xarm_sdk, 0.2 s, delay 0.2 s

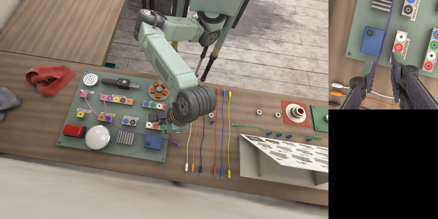R 745 -144 198, 2 -25 -97, -98 -20 3, 23. Base. Camera 893 -151 772, -35 -1 -94, -12 99 4
arm.set_servo_cartesian([744.8, -144.4, 198.4, 178.2, -14.3, -78.0])
arm.set_gripper_position(161)
base.move(0.0, 0.0, 0.0)

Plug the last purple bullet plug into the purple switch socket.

arm.set_servo_cartesian([767.3, -78.3, 137.5, 178.6, -17.6, -101.3])
